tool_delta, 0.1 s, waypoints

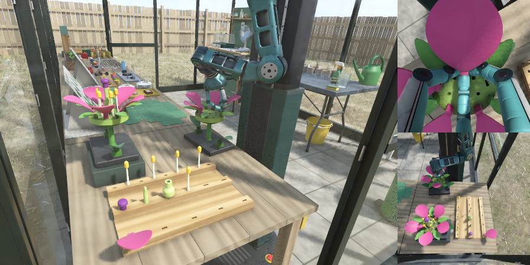R 106 335 1005, 24 97 -1, -49 11 -86, 5, tips 0 -14 151, 13 7 151, -4 2 146. Base. Camera 509, 2 41 91, 100 -4 0

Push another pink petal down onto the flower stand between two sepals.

R499500503500499499495t500519489i479482484m514489489 B501500499
